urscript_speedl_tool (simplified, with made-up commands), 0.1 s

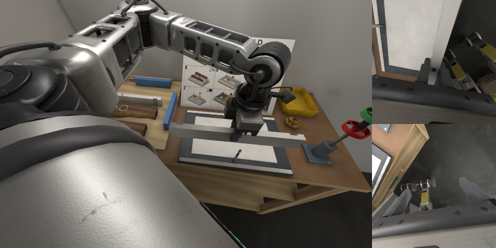R 433 226 -43, 0 100 0, 70 0 -71, 110. L 139 338 230, 0 100 0, -11 0 -99, 19. Base. Head 45 52. Camera 488, 0 79 62, 100 0 0

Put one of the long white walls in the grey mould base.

right: speedl(in_tool([0.000, 0.000, 0.000, 0.00, 0.00, 0.00]), a=5)
right: rq_move(0)
left: speedl(in_tool([0.079, 0.059, 0.041, 0.00, 0.00, 0.00]), a=5)
left: rq_move(255)
set_base([0.000, 0.000, 0.00])
set_head([0.00, 0.00])
